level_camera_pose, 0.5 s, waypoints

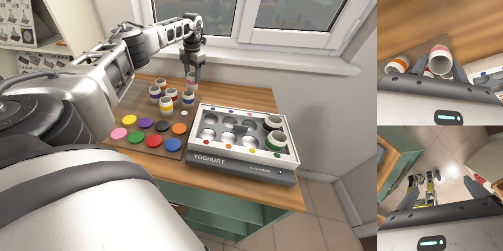R 395 165 -100, 0 100 0, 70 0 -72, 110. L 17 330 632, 3 100 3, 66 0 -75, 55. Base. Head 46 45. Camera 450, 0 71 70, 100 0 0
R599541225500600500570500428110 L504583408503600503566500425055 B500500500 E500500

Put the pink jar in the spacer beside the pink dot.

L518566393503600503566500425043
